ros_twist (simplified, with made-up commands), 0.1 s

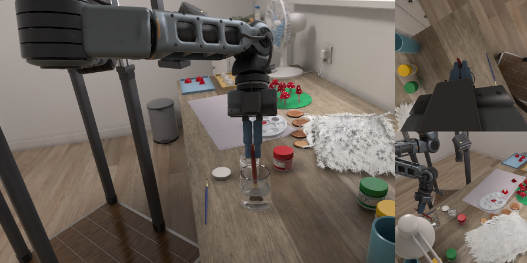R 800 0 168, 22 -41 -88, -88 -47 0, 7. Camera 1074 -456 469, -61 67 -42, 77 63 -11

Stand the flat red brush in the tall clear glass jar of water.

twist: {linear: {x: -0.002, y: 0.004, z: -0.010}, angular: {x: 0.00, y: 0.00, z: 0.00}}
gripper: {position: 0.034}
